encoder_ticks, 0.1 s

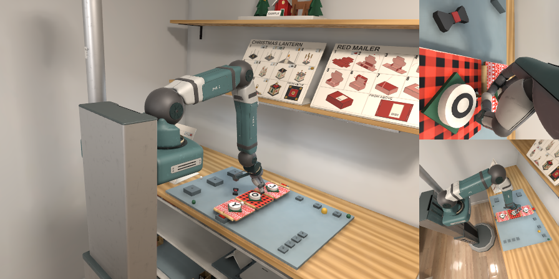R joints -1 70 100 -32 -49, 620 -7 931, 24 -45 -86, 79 61 -10, 3, tips 18 33 106, 18 59 108, 6 44 67. Torso joints 905. Base. Camera -484 -718 1582, 68 66 -30, 71 -70 5
2039,2839,3191,1685,1495,3,18,33,106,18,59,108,6,44,67,905,0,0,2048

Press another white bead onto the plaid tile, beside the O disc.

2039,2851,3183,1681,1495,0,18,35,105,19,56,106,6,44,68,905,0,0,2048
